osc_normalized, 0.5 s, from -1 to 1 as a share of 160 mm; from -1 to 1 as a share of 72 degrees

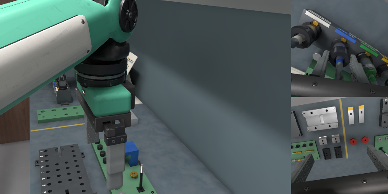R 461 -423 334, 0 0 -100, 0 100 0, 110. L 537 669 145, 0 0 -100, -32 95 -1, 41. Base. Camera 371 -747 568, 41 83 -38, 91 -42 6

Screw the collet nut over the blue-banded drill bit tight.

[0.000, 0.000, 0.000, 0.000, 0.000, 0.000, -1.00, 0.005, -0.004, 0.004, -0.003, -0.002, 0.028, 0.03, 0.000, 0.000, 0.000]
